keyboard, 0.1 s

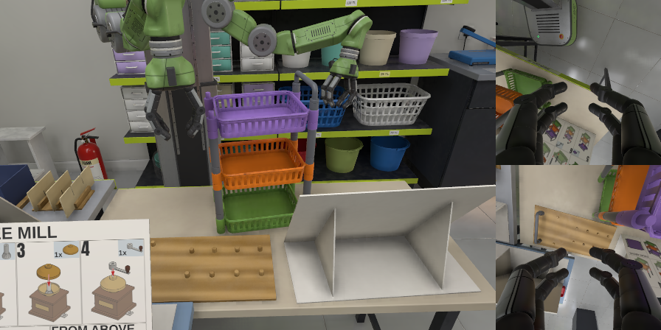R -155 263 619, 0 100 -4, 96 1 28, 33, tips 18 -25 146, 18 25 147, -18 25 147, -18 -24 146. L 298 371 1073, -20 96 -17, 92 25 31, 33, tips 18 25 147, 18 -25 146, -18 -25 147, -18 25 147. Base. Camera 613, -1 50 87, 100 3 0

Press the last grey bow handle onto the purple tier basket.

R> a2 x1 L> a1 r1 B -8 -11 -2.9
